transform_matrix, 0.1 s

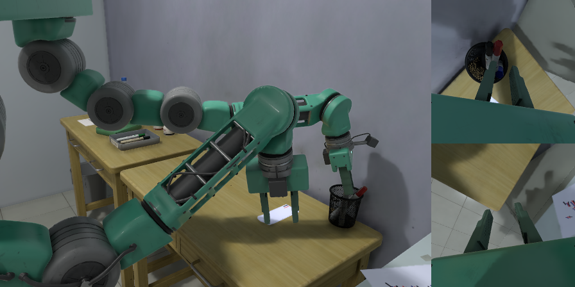R 470 -64 896, 20 11 -97, 94 -30 16, 45. L 741 127 839, 30 -12 -95, -51 -86 -6, 27. Base. Camera 225 -639 1287, 17 92 -35, 98 -17 2
right matrix: 0.274 0.940 0.204 0.470 0.947 -0.301 0.114 -0.064 0.169 0.162 -0.972 0.896; gripper: 0.045
left matrix: 0.803 -0.514 0.302 0.741 -0.505 -0.855 -0.116 0.127 0.318 -0.059 -0.946 0.839; gripper: 0.027
base: 0.000 0.000 0.000

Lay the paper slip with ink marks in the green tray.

left matrix: 0.796 -0.530 0.294 0.734 -0.521 -0.846 -0.115 0.132 0.309 -0.061 -0.949 0.865
